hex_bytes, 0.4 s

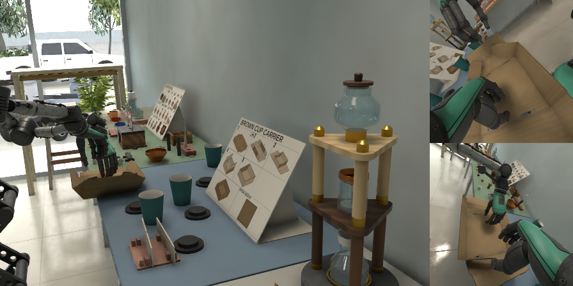R -453 409 1412, 1 100 8, 25 -8 96, 47, tips 15 16 125, 21 78 126, 4 78 125, -13 78 122, -27 80 109. L -468 525 1590, 0 100 0, -45 0 89, 29, tips 15 -25 124, 21 -69 125, 4 -69 125, -12 -71 121, -28 -72 109. Base. Camera 557, -1 25 97, 100 4 0

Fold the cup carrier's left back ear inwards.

7C2A408718BC8293EF84080080080080080080080080080080080080080080080070D89451D7F780B5C3AE47F780F7F87FF7EE801800800800800800800800800800800800800
